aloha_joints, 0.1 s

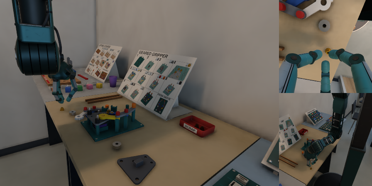R joints -74 -10 112 -42 -106 -91, 211 197 55, 1 -1 -100, -90 44 -1, 17, tips 0 -17 152, 14 8 152, -14 8 152. Torso joints 771. Base. Camera -57 -486 318, 71 64 -31, 69 -72 7
[-1.295, -0.172, 1.958, -0.733, -1.853, -1.583, 0.11, 0.000, -0.017, 0.152, 0.014, 0.008, 0.152, -0.014, 0.008, 0.152, 0.771, 0.000, 0.000, 0.000]

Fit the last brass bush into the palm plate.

[-1.325, -0.158, 1.894, -0.714, -1.835, -1.525, 0.11, 0.000, -0.017, 0.152, 0.014, 0.008, 0.152, -0.014, 0.008, 0.152, 0.771, 0.000, 0.000, 0.000]
